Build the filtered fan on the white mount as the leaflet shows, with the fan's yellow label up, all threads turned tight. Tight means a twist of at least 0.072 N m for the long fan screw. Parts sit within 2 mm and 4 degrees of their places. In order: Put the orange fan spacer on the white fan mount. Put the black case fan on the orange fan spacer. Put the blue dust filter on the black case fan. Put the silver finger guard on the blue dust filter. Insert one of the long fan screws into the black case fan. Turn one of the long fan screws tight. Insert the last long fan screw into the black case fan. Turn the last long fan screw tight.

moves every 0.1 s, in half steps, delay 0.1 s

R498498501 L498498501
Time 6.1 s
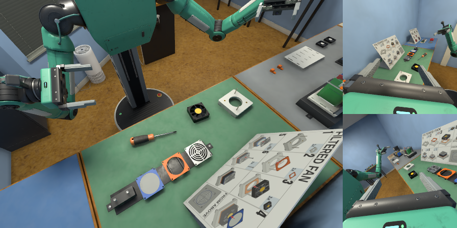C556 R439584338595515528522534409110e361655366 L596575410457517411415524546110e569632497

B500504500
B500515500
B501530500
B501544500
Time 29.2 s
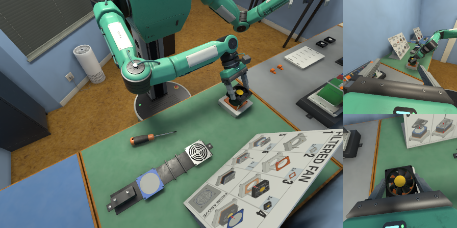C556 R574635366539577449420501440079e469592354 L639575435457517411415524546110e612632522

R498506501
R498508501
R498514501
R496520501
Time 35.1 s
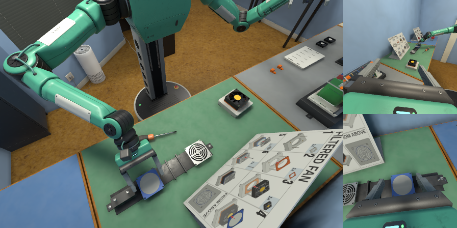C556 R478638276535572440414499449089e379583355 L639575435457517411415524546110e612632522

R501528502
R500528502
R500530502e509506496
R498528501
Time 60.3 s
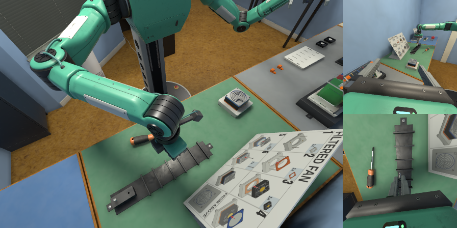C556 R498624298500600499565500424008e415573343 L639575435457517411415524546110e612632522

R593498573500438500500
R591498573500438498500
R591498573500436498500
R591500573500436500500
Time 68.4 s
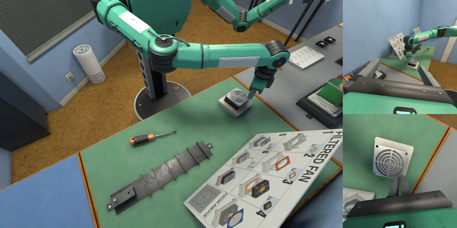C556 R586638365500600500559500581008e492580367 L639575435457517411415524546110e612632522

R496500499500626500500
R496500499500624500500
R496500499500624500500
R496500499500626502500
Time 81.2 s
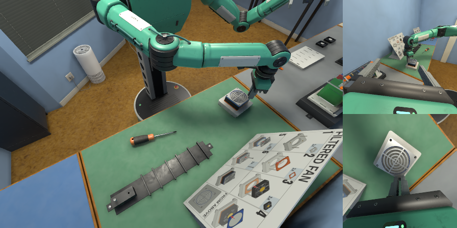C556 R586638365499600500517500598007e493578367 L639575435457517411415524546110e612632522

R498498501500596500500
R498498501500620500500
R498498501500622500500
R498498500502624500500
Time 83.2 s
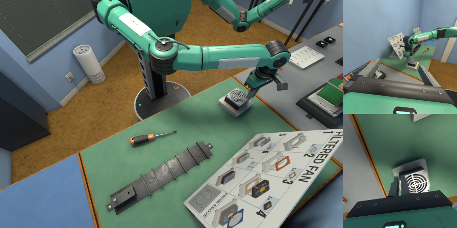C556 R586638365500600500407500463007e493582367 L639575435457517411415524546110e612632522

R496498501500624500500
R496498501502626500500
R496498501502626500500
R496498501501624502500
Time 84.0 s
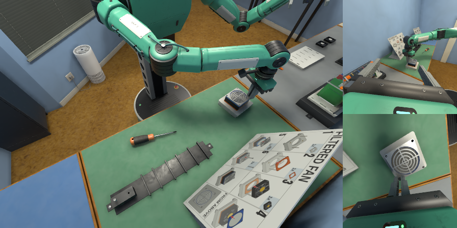C556 R586638365500600500472500596007e493584368 L639575435457517411415524546110e612632522

R496498499500500500500
hold
hold
hold
R498498501500450498500
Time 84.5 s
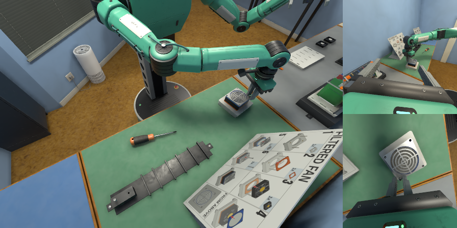C556 R586638365500600500474500597016e493584368 L639575435457517411415524546110e612632522

R498498501500400498500
R498496501500376500500
R498496501498376500500
R497498503499374498500
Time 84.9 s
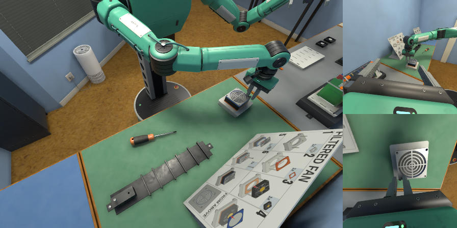C556 R586638365500600500427500568016e493583368 L639575435457517411415524546110e612632522

R496498501500374498500
R496498499500376500500e505502505
R498498501500376500500
R498498501500376498500
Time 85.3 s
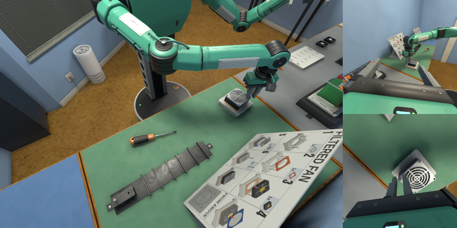C556 R586638365500600500401500485016e493582367 L639575435457517411415524546110e612632522

R498496501500376498500
R496498501499374498500
R498498501499374498500
R498498500500376500500
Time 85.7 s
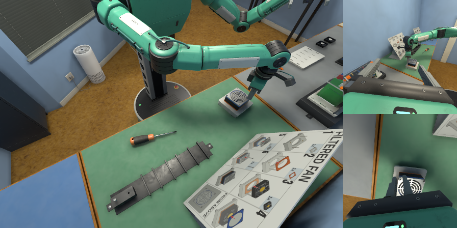C556 R586638365500600500451500413016e493582367 L639575435457517411415524546110e612632522

R498498501500376500500
R498498501500374498500
R496498501500376498500
R496498501500376498500
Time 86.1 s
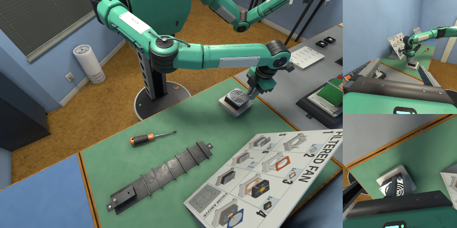C556 R586638365500600500538500407016e493581367 L639575435457517411415524546110e612632522

R496498501500376500500
R498498500498376500500
R498498501500374498500
R498498501500376498500
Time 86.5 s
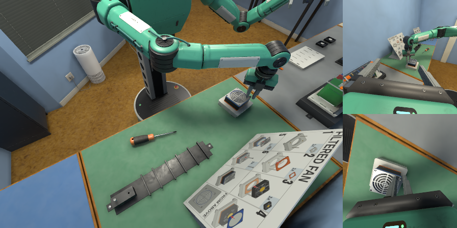C556 R586638365500600499596500471016e493580367 L639575435457517411415524546110e612632522

R496496501500376498500
R498496501498374500500
R498498501498376500500
R498498501500376500500
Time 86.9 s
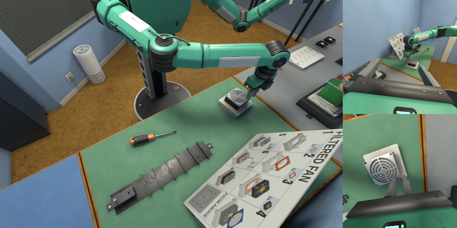C556 R586638365500600500582500557016e493579367 L639575435457517411415524546110e612632522

R496498499500382500484
R496498499500426498500
R496498501500472498500
hold
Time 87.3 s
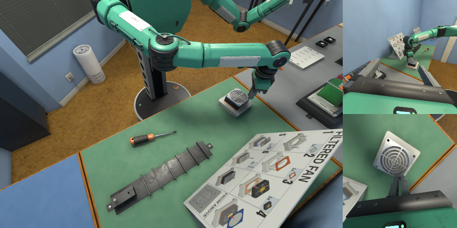C556 R586638365500600500520500598007e493579367 L639575435457517411415524546110e612632522

R496498501500508500500
R498498501500550502500
R498498501500596502500
R496498501500620500500
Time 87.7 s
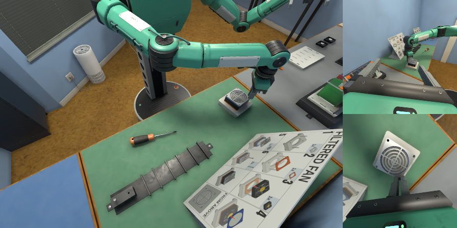C556 R586638365500600500531500595007e493579367 L639575435457517411415524546110e612632522

R496498501500624500500
R496498501502624500500e505512505
R496498501502624500500
R496498501500624500500
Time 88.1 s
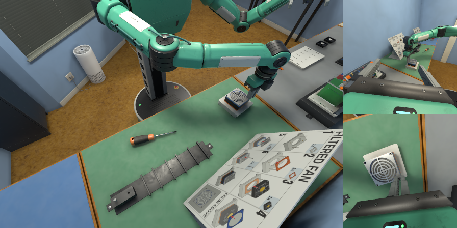C556 R586638365500600500593500537007e493579367 L639575435457517411415524546110e612632522

R498498501500626500500
R498498501500626500500
R498498501500626500500
R498498501500624500500
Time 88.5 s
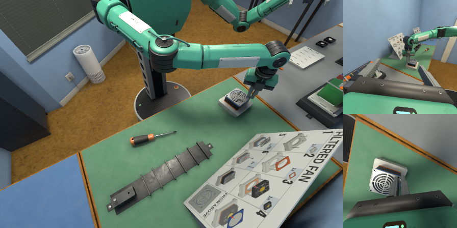C556 R586638365500600500587500450007e493580367 L639575435457517411415524546110e612632522

R498498501500624502500
R498498501502626500500
R498498501502626500500
R498498501500624500500
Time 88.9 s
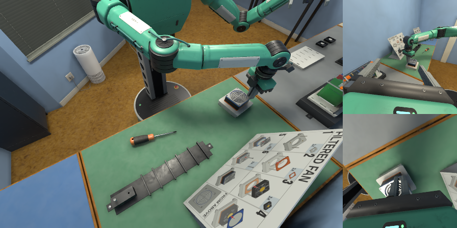C556 R586638365500600500515500401007e493581367 L639575435457517411415524546110e612632522

R498498501500624500500
R498498501500626500500
R498498501500626500500e507512506
R496498501500626500500
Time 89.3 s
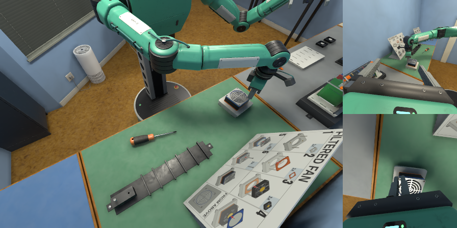C556 R586638365500600500432500426007e493581367 L639575435457517411415524546110e612632522

R496498501500624500500
R496498501502624500500
R496498501502626500500
R496498501502626500500
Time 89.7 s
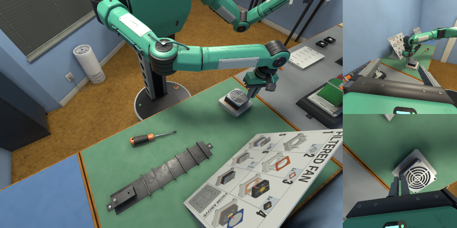C556 R586638365500600500400500507007e492583367 L639575435457517411415524546110e612632522

R496498501500626502500
R496498501500624502500
R496498501501616502500
R496498501502576500500
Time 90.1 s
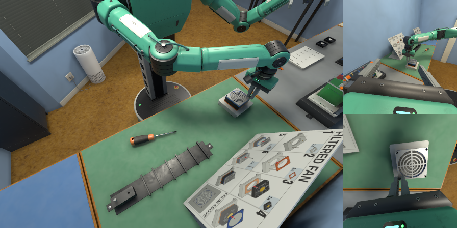C556 R586638365500600499444501583007e493584368 L639575435457517411415524546110e612632522

R496498501500530500510
R496498501500504500509
hold
hold
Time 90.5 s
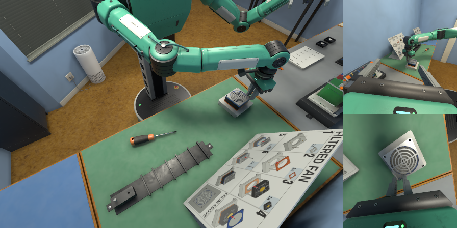C556 R586639365500600499474501597016e493585368 L639575435457517411415524546110e612632522

hold
hold
R498498500500450500500
R498498500500400498500
R498498501500376498500
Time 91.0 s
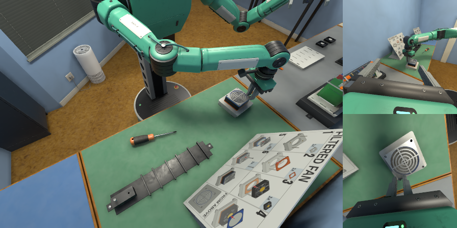C556 R586639365500600500463500593016e493584368 L639575435457517411415524546110e612632522

R498498501500376498500
R498498501498374500500
R496496501499376498500
R496496501500376498500
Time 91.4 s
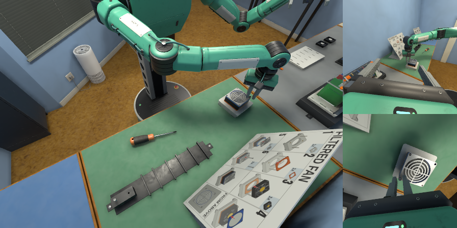C556 R586639365500600500404500529016e493583368 L639575435457517411415524546110e612632522

R496498499500376500500
R498498501498376500500
R498498501499376498500
R498498501500374498500
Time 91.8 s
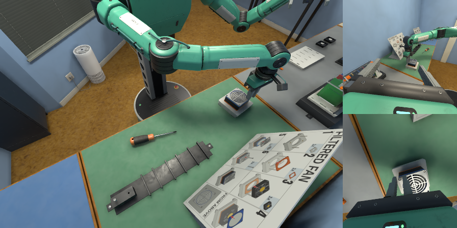C556 R586639365499600500417499444016e493582367 L639575435457517411415524546110e612632522

R498498501500374498500
R498498501500374498500
R496498501500376500500
R496498501500376500500
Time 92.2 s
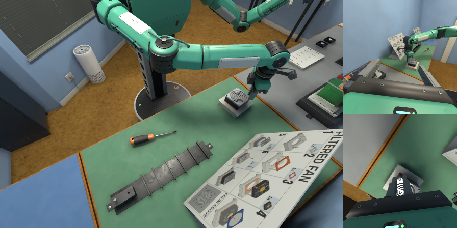C556 R586639365500600500493500400016e493581367 L639575435457517411415524546110e612632522

R498496501500376498500
R498496500500374498500
R498498500499376498500
R498498501499374498500
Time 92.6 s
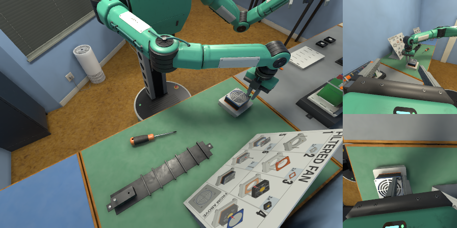C556 R586638365500600500574500432016e493580367 L639575435457517411415524546110e612632522

R496498501500374500500
R496498501500374500500
R498498501500376500500
R498498501500376498500
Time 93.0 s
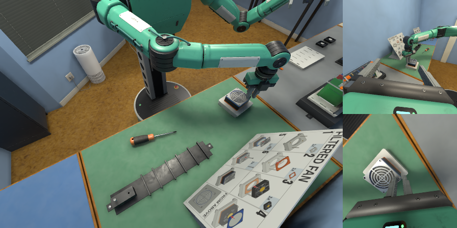C556 R586639365500600500599500516016e493579367 L639575435457517411415524546110e612632522

R498498501500374498500
R496498501499374498500
R496496501498384500484
R498498501500424500500
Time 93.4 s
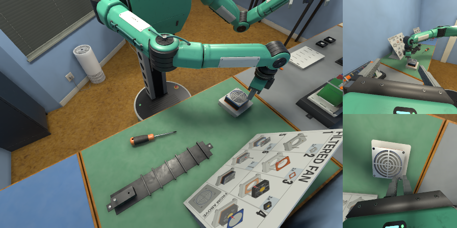C556 R586639365500600500549500587016e493579367 L639575435457517411415524546110e612632522

R498498501
hold
R498498501500508500500
R498498501500550500500
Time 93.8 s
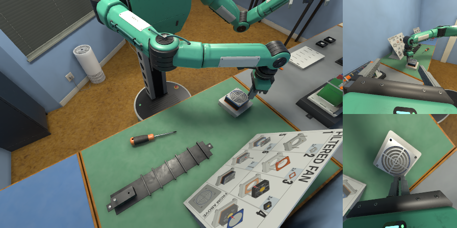C556 R586638365500600500518500598007e493578367 L639575435457517411415524546110e612632522

R498498501500596500500e507514506
R498498501500620500500
R498498501500622500500
R498498501500624500500
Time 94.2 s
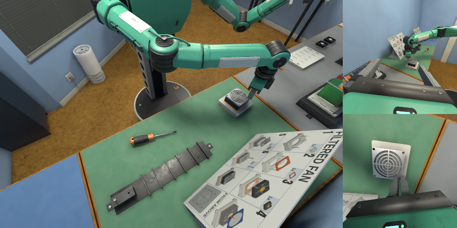C556 R586639365500600500568500573007e493580367 L639575435457517411415524546110e612632522

R498498501500626500500
R498498501500626500500
R498498501500626500500
R498498501502624500500
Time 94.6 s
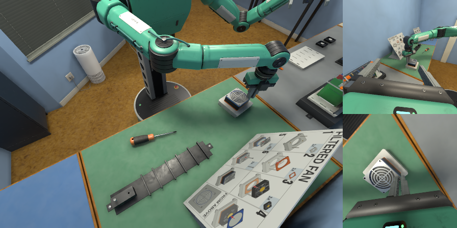C556 R586639365500600500600500492007e493580367 L639575435457517411415524546110e612632522

R498498501502624500500
R498498501500624500500
R498498501500624502500
R496498501500626500500
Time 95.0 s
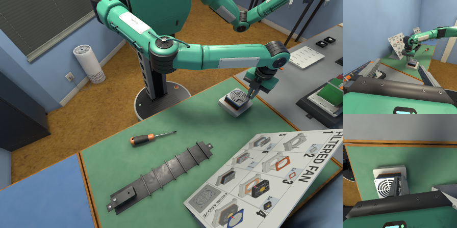C556 R586639365500600500557500418007e493581367 L639575435457517411415524546110e612632522

R496498501500626500500
R496498501500624500500
R498498501502626500500
R498498501502626500500
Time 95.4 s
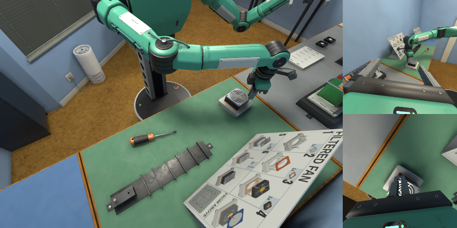C556 R586639365500600499471499404007e493581367 L639575435457517411415524546110e612632522

R498498501502626500500
R498498501500624502500
R498498501500624502500
R498498501500624500500
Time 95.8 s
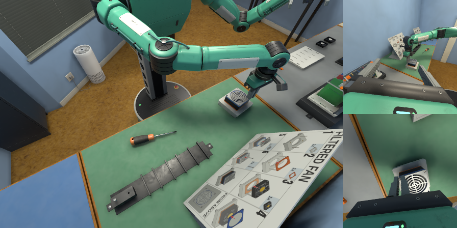C556 R586639365500600500407500464007e493582367 L639575435457517411415524546110e612632522

R498498501500624500500
R498498501500626500500
R498498501500626500500
R498498501502626500500e504516507
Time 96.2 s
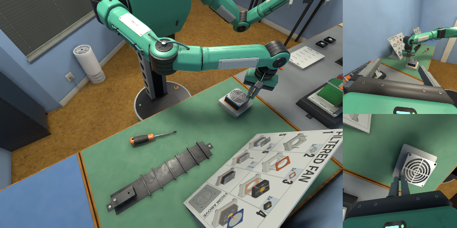C556 R586639365500600499413500550007e493583368 L639575435457517411415524546110e612632522

R498498501502616500500
R498498501500574500500
R498498501500528500510
R498498501500506500509
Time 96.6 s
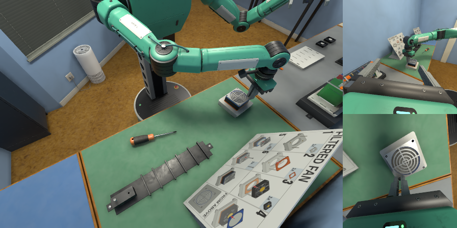C556 R586639365500600500472500596007e493585368 L639575435457517411415524546110e612632522

hold
hold
hold
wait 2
R496498501500452498500
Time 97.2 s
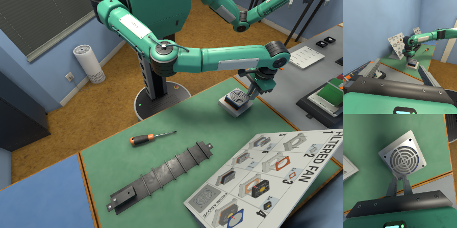C556 R586639365500600500474500597016e493585368 L639575435457517411415524546110e612632522

R496498501500404498500
R496496499500382500500
R498496500498380500500
R500498502499380498500
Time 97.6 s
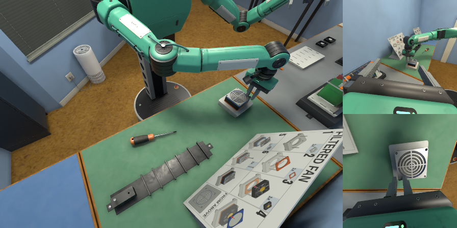C556 R586639365500600500428500569016e493584368 L639575435457517411415524546110e612632522

R498498501500380498500
R496498501500378500500
R496498501500378500500
R498498501500380498500
